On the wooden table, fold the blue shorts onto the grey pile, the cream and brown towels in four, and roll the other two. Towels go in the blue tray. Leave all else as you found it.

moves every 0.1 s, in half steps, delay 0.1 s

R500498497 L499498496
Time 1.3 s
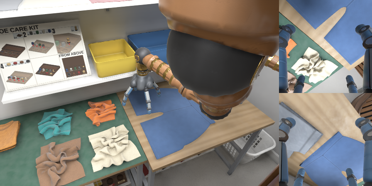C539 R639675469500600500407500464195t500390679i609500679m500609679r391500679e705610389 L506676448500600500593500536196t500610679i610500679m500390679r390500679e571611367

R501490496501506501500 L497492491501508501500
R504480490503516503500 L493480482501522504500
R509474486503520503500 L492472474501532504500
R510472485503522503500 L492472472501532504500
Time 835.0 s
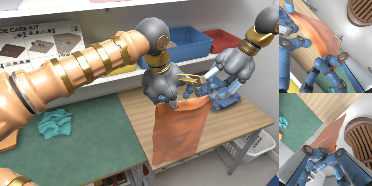C539 R573607382463593501534514407001t500497674i480500642m499517679r438500679e701563383 L532607366527593524534513407002t500503674i562500679m501481678r521500642e437560280

B492450501
B493456501
B494463500
B495470500
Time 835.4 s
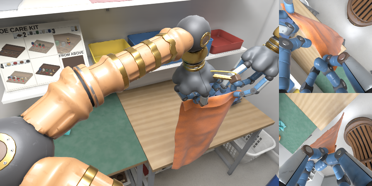C539 R596607386463593501534514407001t500497674i480500642m499517679r438500679e723563387 L555607370527593524535514407002t500503674i562500679m501481678r521500642e460559284

B496478500
B498487500
B499495500
hold
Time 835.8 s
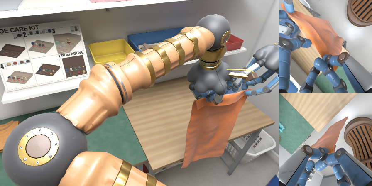C539 R606607388463593501534514407001t500497674i480500642m499517679r438500679e733563389 L565607372527593524535514407002t500503674i562500679m501481678r521500642e470560285

hold
hold
hold
hold
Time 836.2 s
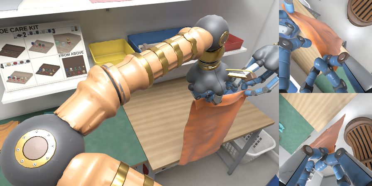C539 R605607387464593501534514407001t500497674i480500642m499517679r438500679e733563389 L564607372528593524535513407002t500503674i562500679m501481678r521500642e470560285

hold
R501518499 L501518499
R501538499 L500538500
R500544500497500500500e500524508 L501544501
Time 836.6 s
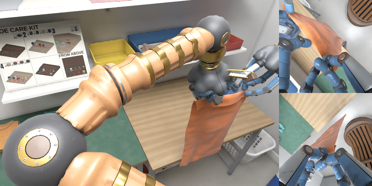C539 R606609387464593501534514407001t500497674i480500642m499517679r438500679e734564389 L565609372527593524535514407002t500503674i562500679m501481678r521500642e470560286

R500542500e501520507 L501542501499502499500
R503542497e501524507 L501544499
R503538497500502500500e501524507 L503540500
R503522497e499514504 L501522499
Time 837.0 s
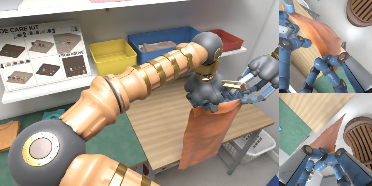C539 R606619388464593499534513407001t500497674i480500642m499517679r438500679e734569391 L565619373528593523534512407002t500503674i562500679m501481678r521500642e468565287

R501506499500500500500e497504503
hold
hold
hold
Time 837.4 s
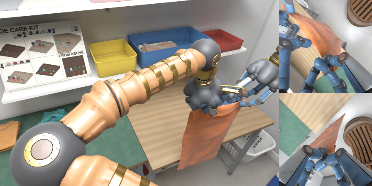C539 R606622388464593499534512407001t500497674i480500642m499517679r438500679e735570391 L565622373528593523534513407002t500503674i562500679m501481678r521500642e468567288

L501500499
R501500499
R501500501 L501502501
hold
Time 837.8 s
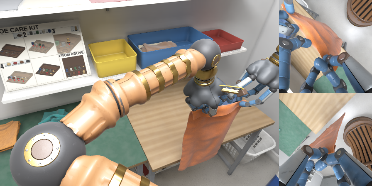C539 R606622388464593499534512407001t500497674i480500642m499517679r438500679e735570391 L565622373528593523534513407002t500503674i562500679m501481678r521500642e468567288

hold
hold
B501500500
B508500500
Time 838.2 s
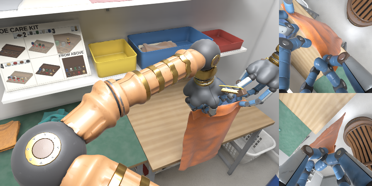C539 R606622388464593499534512407001t500497674i480500642m499517679r438500679e735570391 L565623374528593523534512407002t500503674i562500679m501481678r521500642e468567288

B518500499
B527500498
B532500498
R500500503 B532500498
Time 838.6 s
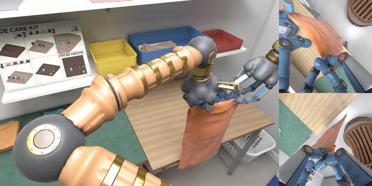C539 R604622394464593500533513407001t500497674i480500642m499517679r438500679e732571398 L563622380528593523534513407002t500503674i562500679m501481678r521500642e466567296

B525500498
B513500499
hold
hold
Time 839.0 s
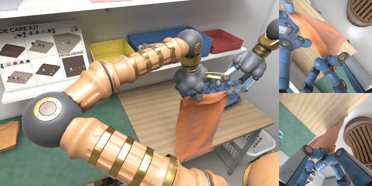C539 R600623407464593499533512406001t500497674i480500642m499517679r438500679e730570407 L559623393529593522533512406002t500503674i562500679m501481678r521500642e462567306

hold
hold
hold
hold
